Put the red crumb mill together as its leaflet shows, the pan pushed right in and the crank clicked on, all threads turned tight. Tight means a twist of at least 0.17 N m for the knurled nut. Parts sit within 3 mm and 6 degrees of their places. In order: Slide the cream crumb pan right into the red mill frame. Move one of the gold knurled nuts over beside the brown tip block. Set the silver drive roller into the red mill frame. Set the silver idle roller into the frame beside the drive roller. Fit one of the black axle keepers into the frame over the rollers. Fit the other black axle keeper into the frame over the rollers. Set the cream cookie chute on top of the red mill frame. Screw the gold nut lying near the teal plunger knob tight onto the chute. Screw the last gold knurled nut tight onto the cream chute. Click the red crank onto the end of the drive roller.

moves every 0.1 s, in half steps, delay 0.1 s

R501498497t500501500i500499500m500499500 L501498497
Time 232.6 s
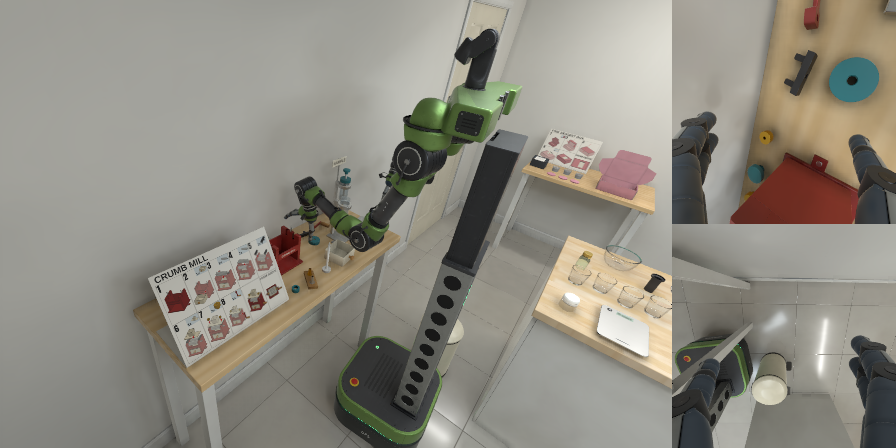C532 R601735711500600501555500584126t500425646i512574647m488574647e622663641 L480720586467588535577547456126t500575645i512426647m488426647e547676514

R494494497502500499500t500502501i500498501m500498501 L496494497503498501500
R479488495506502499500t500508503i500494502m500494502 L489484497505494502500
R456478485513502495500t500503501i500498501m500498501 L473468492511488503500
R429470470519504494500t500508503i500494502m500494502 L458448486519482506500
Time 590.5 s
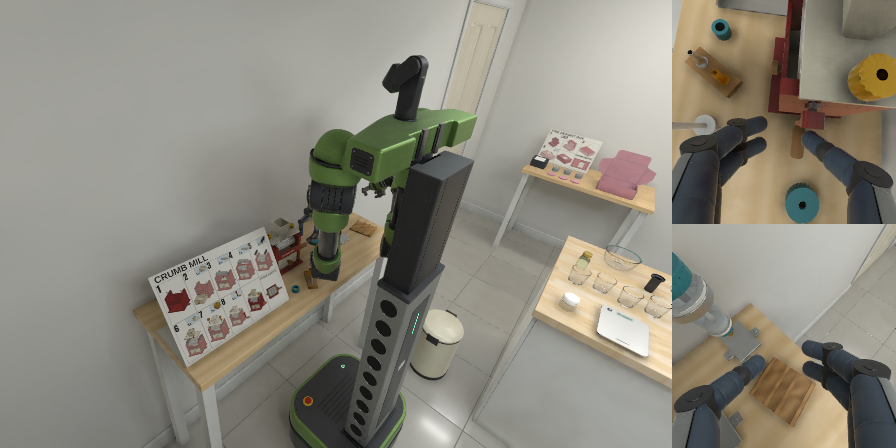C532 R565697640489577563599501517036t500473645i512526646m488526646e579701536 L489717564473591468423499563034t500526645i512475647m488476646e512696491

L484498479t500500501
L482498476
L481500472t500501501
L481500472
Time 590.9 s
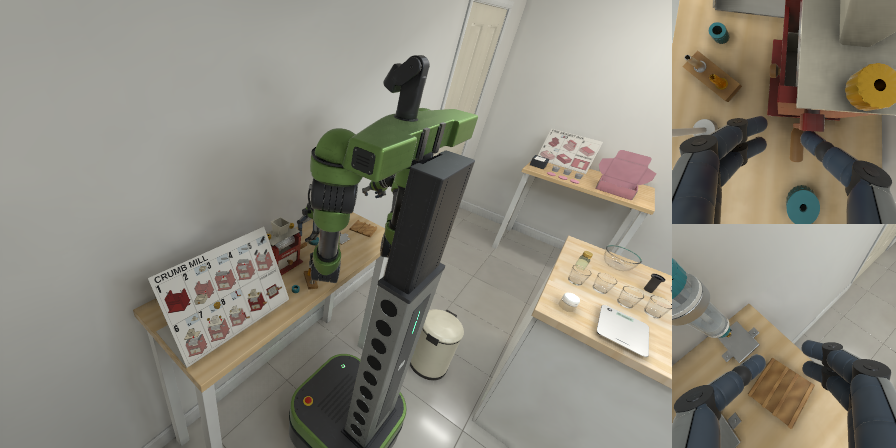C532 R566697641488577563599501517036t500473645i512526646m488526646e579701536 L488717564473591469424500565033t500525645i512475647m488476646e511697488

hold
hold
L481502474497492502500t500501501
hold
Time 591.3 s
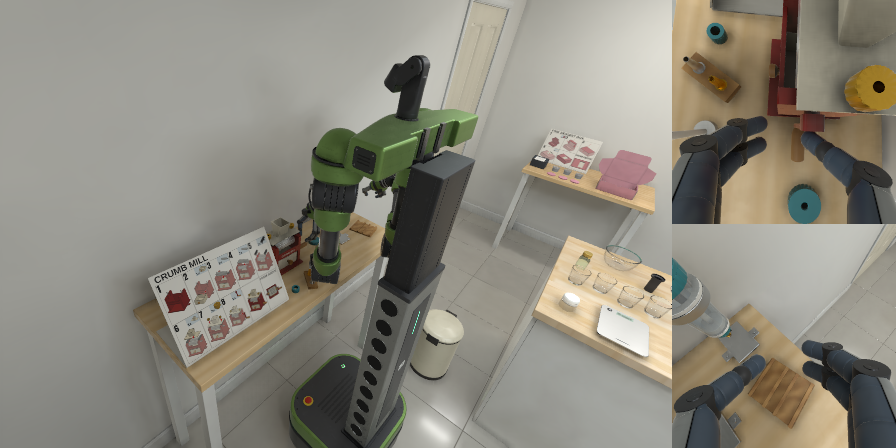C532 R565697641488577563599501517036t500473645i512526646m488526646e579701535 L488717563473592470425500566033t500526645i512475647m488476646e511698487

hold
L488502481t500502501
L494504489
L502508506
L508512521t500502501
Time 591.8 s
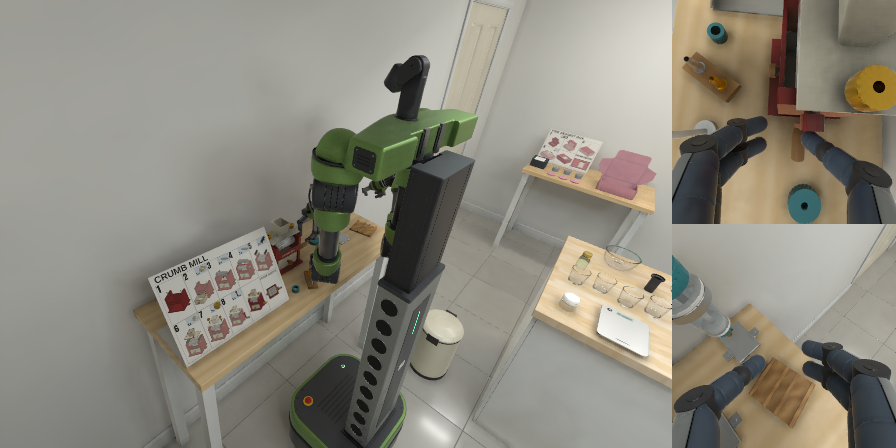C532 R565697640488577563599501517036t500473645i512526646m488526646e579701535 L488717563473591470424500565033t500526645i512475647m488476646e511697488

L509524538
L508534551t500501501
L504542549t500499500
L500544537t500499499
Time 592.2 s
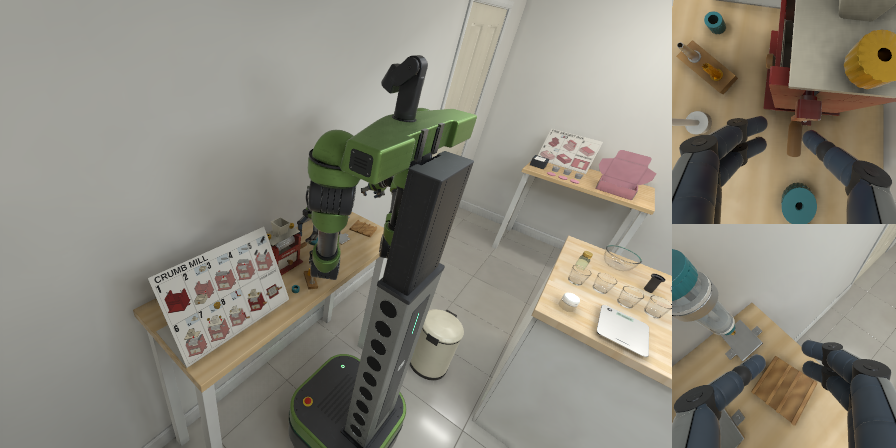C532 R564696639489577563598500517036t500473645i512526646m488526646e579701536 L489721568473591467423500563035t500528646i512475647m488476646e511695493

L495542516t500499499
L490540500
L489538488
L489534486
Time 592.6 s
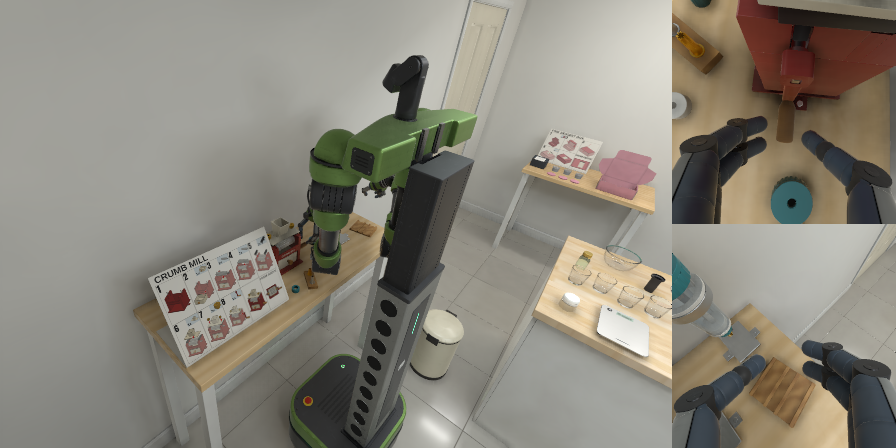C532 R565697640489577563599501517036t500473645i512526646m488526646e579701536 L488729573473591467422500563034t500526645i512475647m488476646e511695495

L493526490
L497516492
L498508494
hold
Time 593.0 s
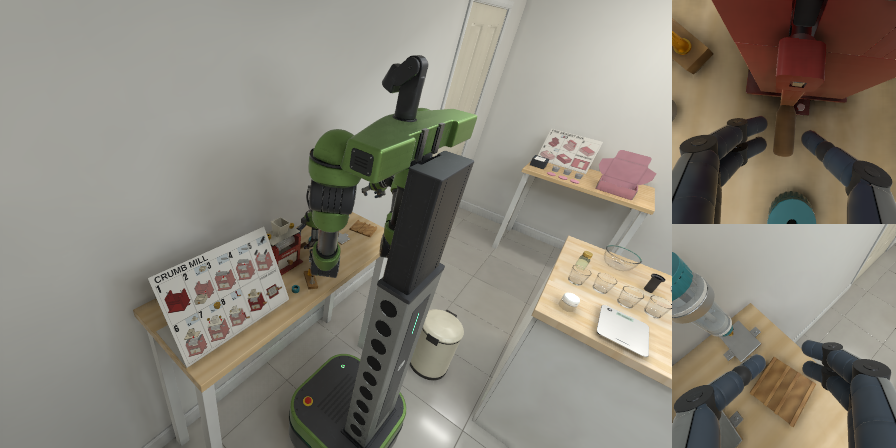C532 R565697640489577563599501517036t500473645i512526646m488526646e579701536 L487733572473591467422500563034t500526645i512475647m488476646e511695494

hold
Lt500496500i500505500m500504500
Lt500490500i500506500m500505500
Lt500495500
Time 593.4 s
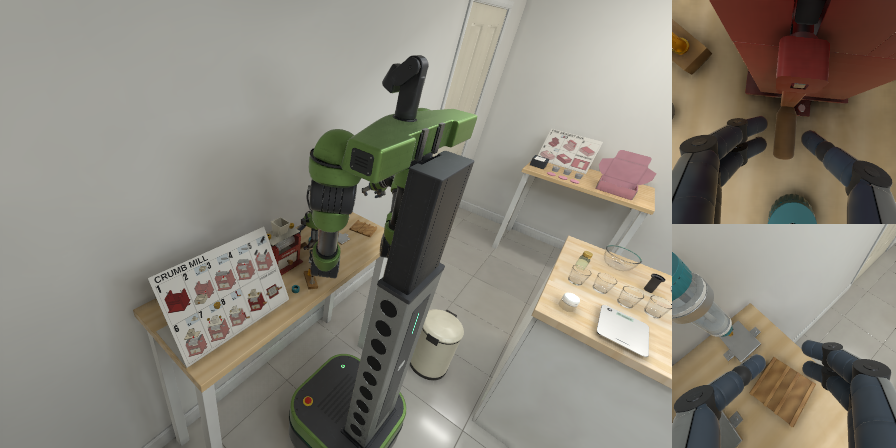C532 R565697640489577563599501517036t500473645i512526646m488526646e579701536 L487734572473591468422500563031t500525645i512477647m488477647e511696493

Lt500495500i500506500m500505500
Lt500497500i500505500m500505500
Lt500499500i500501500m500502500
Lt500493498i500505498m500504499
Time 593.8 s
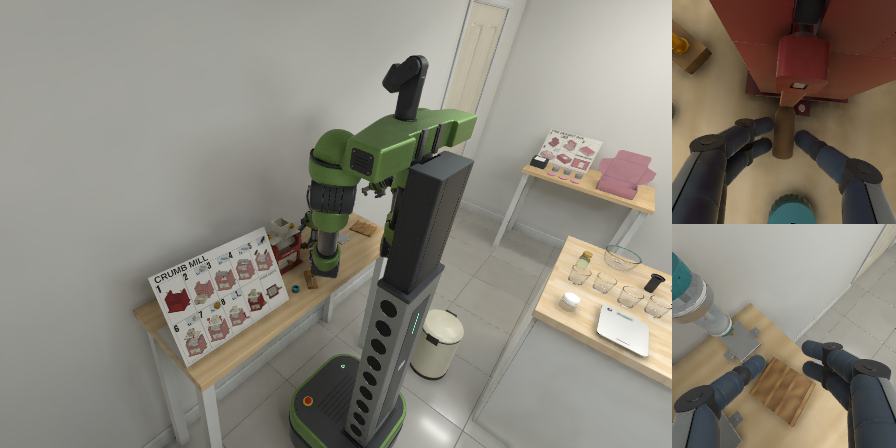C532 R565697640489577563599501517036t500473645i512526646m488526646e579701536 L487734572473591468422500563019t500519646i512483647m488482647e511696493

Lt500486494i500511495m500509496
L502498499t500482492i500514494m500512495
L503498500t500485494i500512496
L505498504i500513496
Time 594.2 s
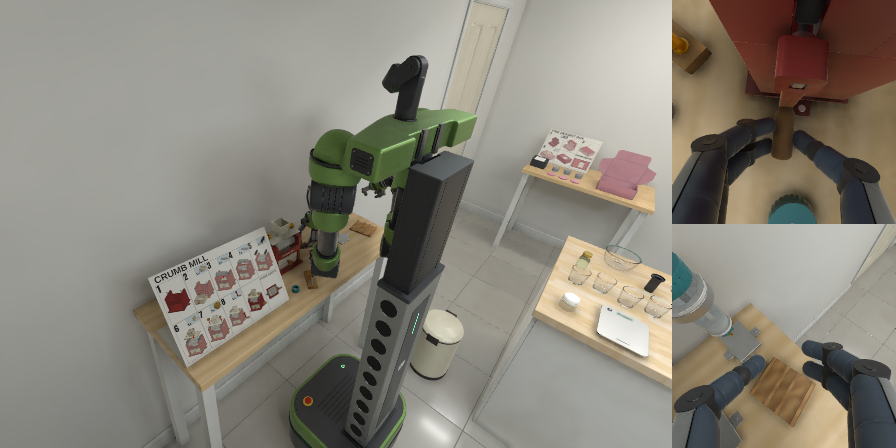C532 R565697640489577563599501517036t500473645i512526646m488526646e579701536 L487734572473591467422500563015t500516644i512484646m488484646e511695493

L506498505t500485494i500513495m500512496
L508498507
Lt500486494i500513495
hold
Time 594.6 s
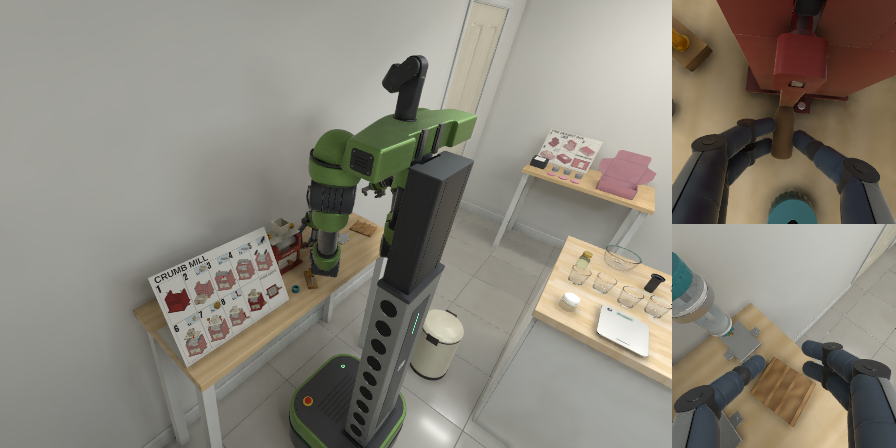C532 R565697640489577563599501517036t500473645i512526646m488526646e579701536 L487734573473591467422500563015t500516644i512484646m488484646e511695494

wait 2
L503498500
L500498497t500487495i500512496m500511496
L499498496
L498498494t500490496i500509497m500508497
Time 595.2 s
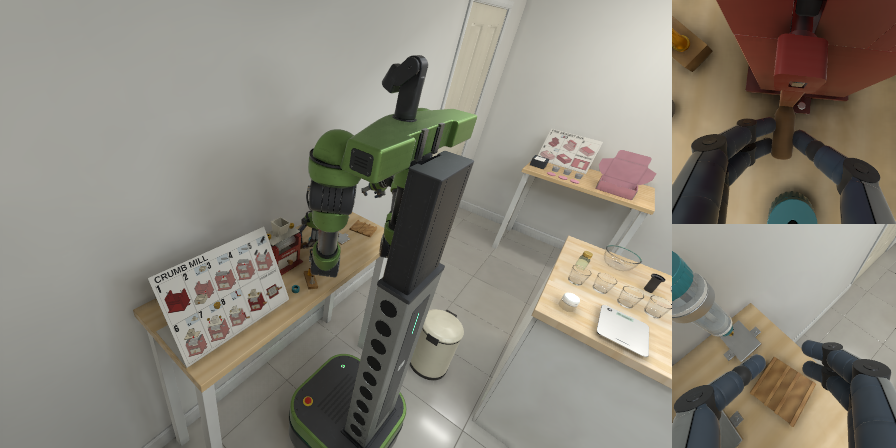C532 R564697640489577563599501517036t500473645i512526646m488526646e579701536 L487734572473591467422500563015t500516644i512484646m488484646e511695494

L498498494t500497499i500503499m500503499
L498498494t500501500i500499500m500499500
Lt500502500i500498500m500498500
Lt500503500i500497500m500497500
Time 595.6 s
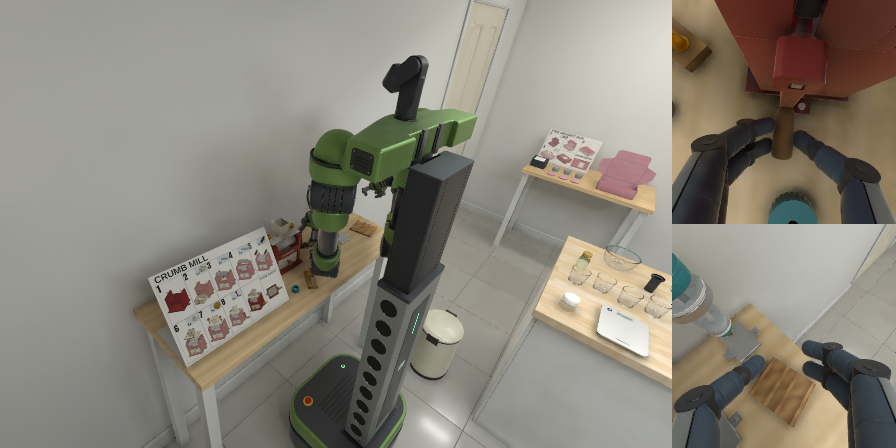C532 R565697640489577563599501517036t500473645i512526646m488526646e579701536 L487734572473591468423500563017t500517645i512483646m488483646e511695494

Lt500504500i500496500m500496500
Lt500506500i500494500m500494500
Lt500506500
hold
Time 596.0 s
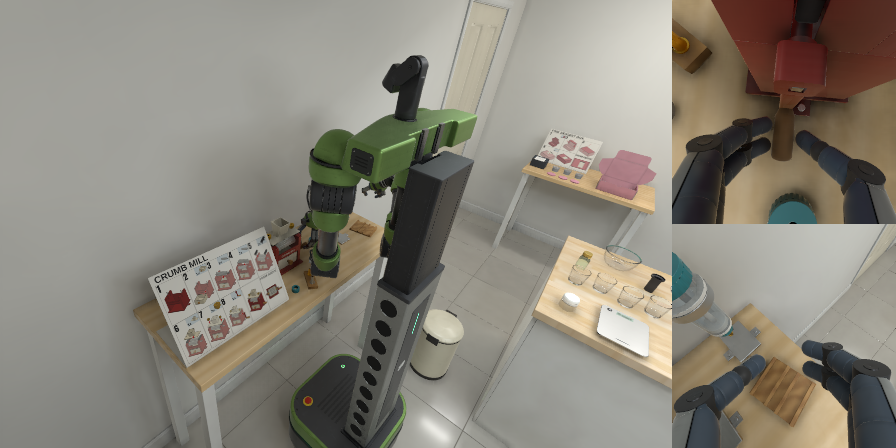C532 R565697640489577563599501517036t500473645i512526646m488526646e579701536 L487734572473591468422500563027t500522645i512478647m488478646e511695493

Li500498500
L500496497
L503488500t500500501
L506476505
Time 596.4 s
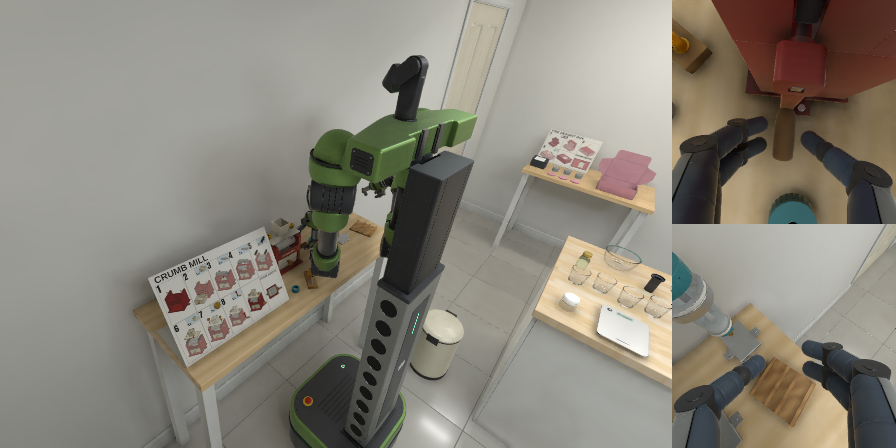C532 R565697640489577563599501517036t500473645i512526646m488526646e579701536 L487733572473591468422500563033t500525645i512476647m488476646e511695494

L514452515
L518430521t500505500i500495500m500495500
L523408525t500509500i500491500m500491500
L523396525499498498500i500492500
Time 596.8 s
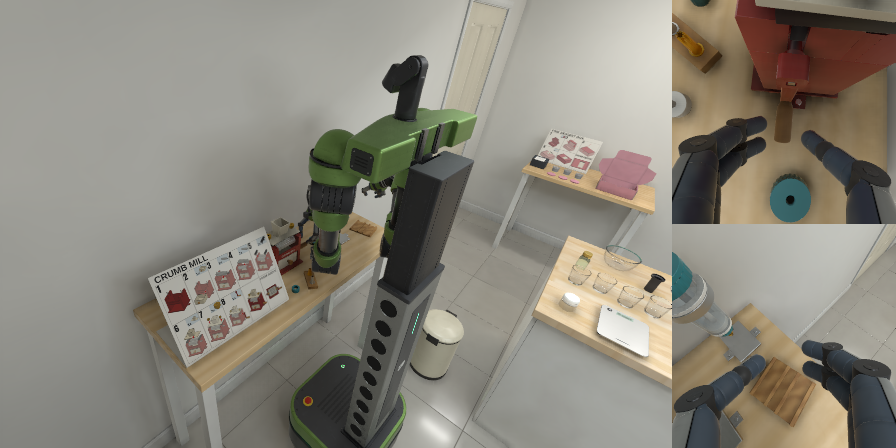C532 R565697640489577563599501517036t500473645i512526646m488526646e579701536 L490723576473591468423500563040t500529646i512472647m488472646e512693499

L521388524
L518390521500500500500
L512412513
L509438506
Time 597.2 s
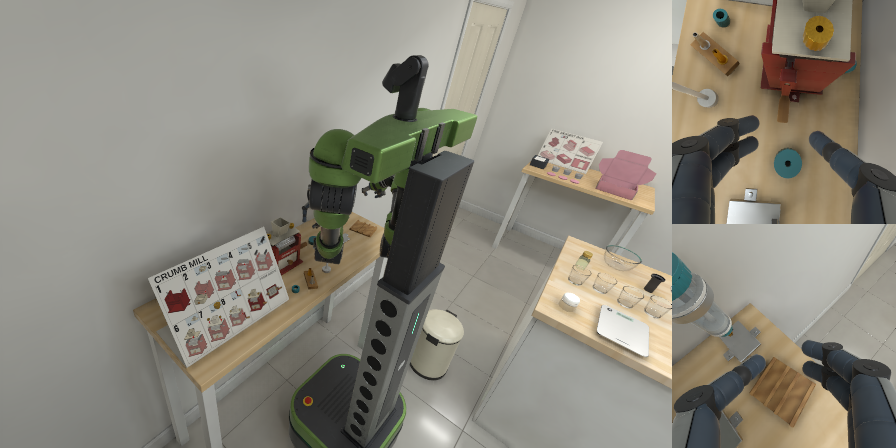C532 R565697640489577563599501517036t500473645i512526646m488526646e579701536 L493706580474591468422500563050t500534646i512467647m488467646e513690506

L506466501
hold
hold
hold
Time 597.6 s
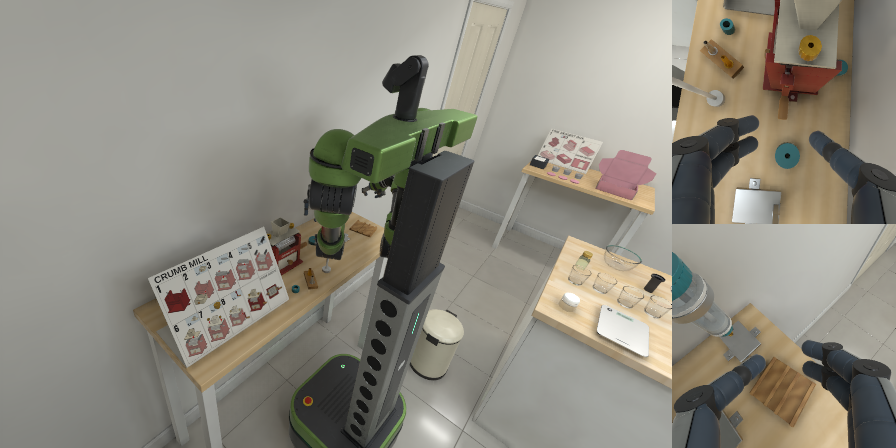C532 R565697640489577563599501517036t500473645i512526646m488526646e579701536 L494700580473591468422500563050t500534646i512467647m488467646e514687510

hold
hold
hold
hold
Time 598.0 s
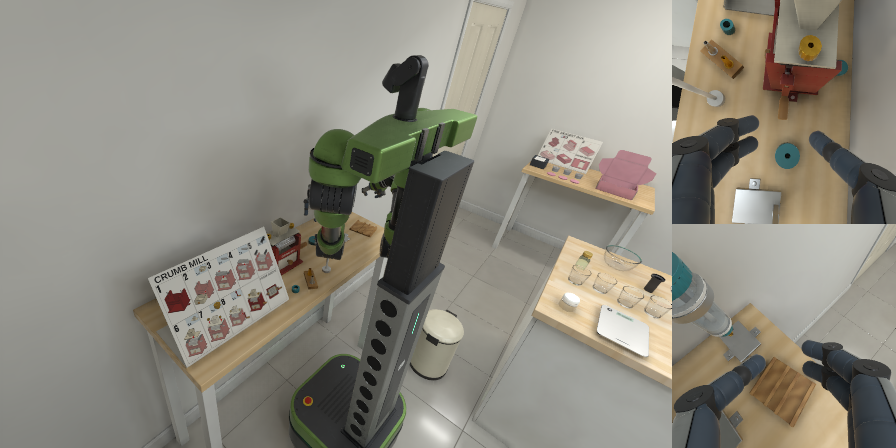C532 R565697640489577563599501517036t500473645i512526646m488526646e579701536 L494700580473591468422500563050t500534646i512467647m488467646e514687510

hold
hold
hold
hold
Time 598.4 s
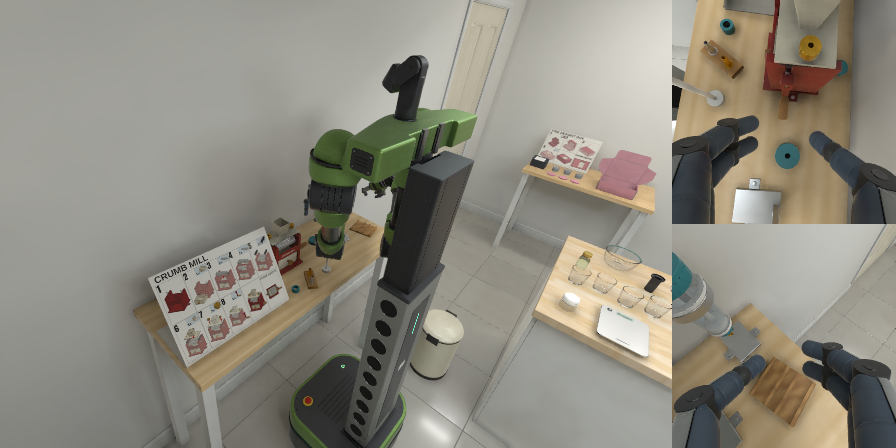C532 R565697640489577563599501517036t500473645i512526646m488526646e579701536 L494700580473591468422500563050t500534646i512467647m488467646e514687510

done
